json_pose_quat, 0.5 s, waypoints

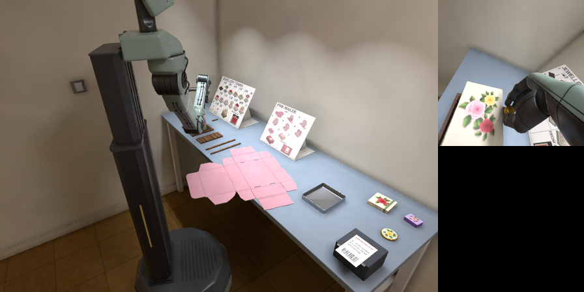R 236 661 148, -1 0 -100, 6 100 0, 18, tips 19 38 149, 31 74 149, 7 75 150, -13 51 67. Base. Camera 137 -1033 824, 10 86 -50, 99 -15 -5
{"arm": {"position": [0.236, 0.661, 0.148], "rotation": [0.004, -0.031, -1.000, 0.000], "gripper": 0.018, "thumb": [0.019, 0.038, 0.149], "index": [0.031, 0.074, 0.149], "middle": [0.007, 0.075, 0.150], "ring": [-0.013, 0.051, 0.067]}, "base": [0.000, 0.000, 0.000]}

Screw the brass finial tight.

{"arm": {"position": [0.236, 0.662, 0.147], "rotation": [-0.002, -0.415, -0.910, 0.002], "gripper": 0.003, "thumb": [0.021, 0.046, 0.147], "index": [0.030, 0.071, 0.148], "middle": [0.008, 0.071, 0.148], "ring": [-0.013, 0.052, 0.067]}}
